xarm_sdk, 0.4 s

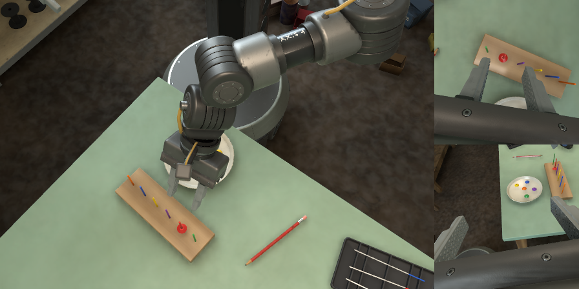R 440 -109 309, 14 88 -46, 99 -15 2, 110. L 695 258 161, 51 -4 -86, -9 -100 -1, 44. Camera 885 442 929, -37 -21 -91, -44 90 -2
right.set_servo_cartesian([440.1, -108.8, 309.4, 177.7, -62.6, 83.2])
right.set_gripper_position(850)
left.set_servo_cartesian([694.6, 257.5, 161.0, -179.6, -30.4, -5.2])
left.set_gripper_position(339)

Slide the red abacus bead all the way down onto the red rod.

finish()
